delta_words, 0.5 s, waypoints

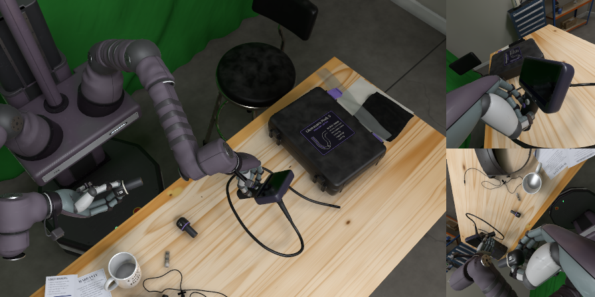R -256 1058 525, 83 -1 55, -1 100 3, 24, tips 15 30 138, 24 72 140, 6 66 139, -9 36 57, -23 36 52. L 80 1262 620, 4 97 -23, -65 -15 -75, 9, tips 28 -33 137, 19 -73 143, 5 -39 134, -11 -45 133, -27 -50 121. Camera 1428, 0 86 52, 100 -1 0

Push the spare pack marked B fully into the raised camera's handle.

R right 0 tipaway 0 close 15t503529488i497478493m501490496r500500500l500500500 L right 3 down 68 near 6 tipaway 9 cw 1 tipright 7 close 9t497464483i499557474m500501501r500504500l500504500
